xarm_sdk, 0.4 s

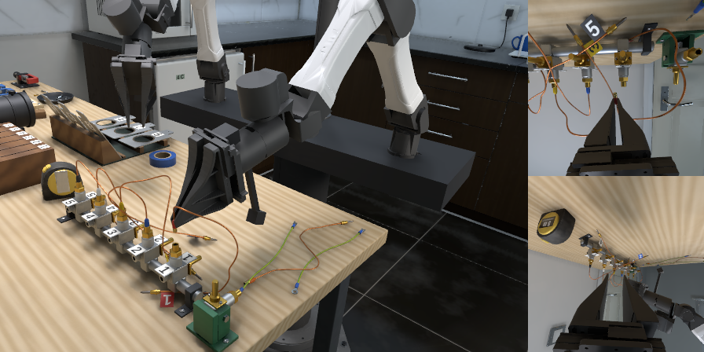R 512 -90 141, 55 56 -62, -72 69 0, 25. L 670 205 110, 95 -15 -27, 13 99 -7, 5. Camera 1013 584 419, -74 -52 -43, -60 80 6
right.set_servo_cartesian([511.7, -90.2, 141.3, -179.5, 51.8, -133.7])
right.set_gripper_position(281)
left.set_servo_cartesian([670.1, 204.6, 109.9, -165.9, 73.9, -174.1])
left.set_gripper_position(57)

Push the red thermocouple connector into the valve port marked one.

left.set_servo_cartesian([679.5, 214.0, 120.0, -178.5, 79.6, -186.1])
left.set_gripper_position(0)
